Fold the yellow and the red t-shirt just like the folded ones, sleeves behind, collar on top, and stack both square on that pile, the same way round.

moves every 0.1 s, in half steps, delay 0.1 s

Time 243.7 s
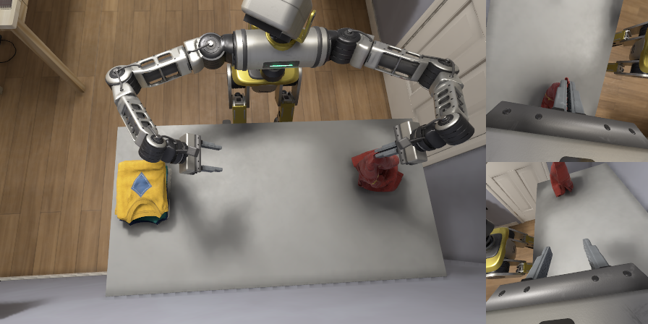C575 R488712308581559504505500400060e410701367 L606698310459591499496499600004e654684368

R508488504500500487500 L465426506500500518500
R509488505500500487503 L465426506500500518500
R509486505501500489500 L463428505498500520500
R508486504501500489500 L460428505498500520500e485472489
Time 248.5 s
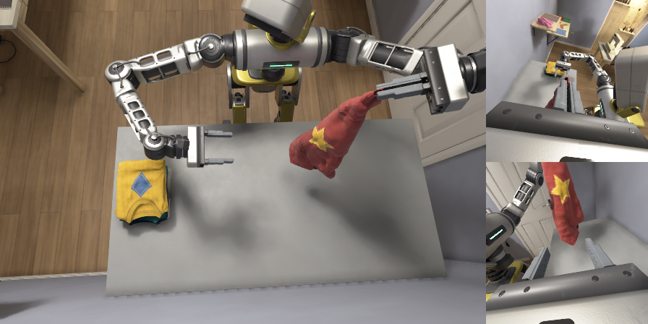C575 R496698313598517505505500400069e408702372 L566620316409542497497499600004e630657355

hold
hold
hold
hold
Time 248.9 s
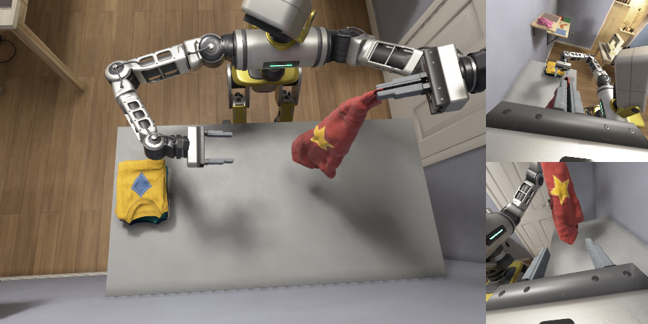C575 R496698313598517505505500400069e408702372 L566620316409542497497499600004e630657355

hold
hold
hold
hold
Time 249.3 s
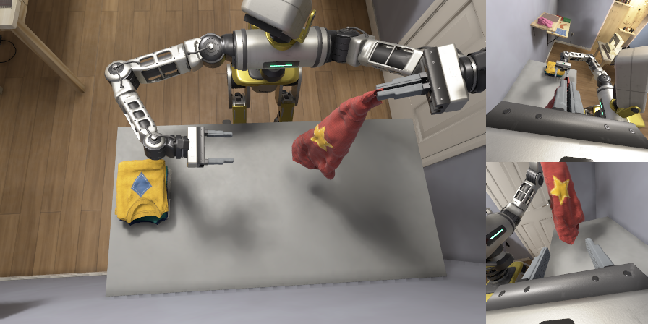C575 R496698313598517505505500400069e408702372 L566620316409542497497499600004e630657355

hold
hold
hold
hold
